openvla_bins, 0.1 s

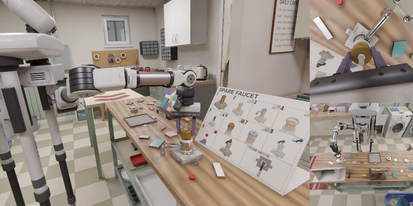R 131 119 747, 6 96 26, -96 -2 29, 50. Base. Camera 439, -6 -96 -26

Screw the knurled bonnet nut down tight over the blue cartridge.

128 128 128 129 152 134 93 128 128 128
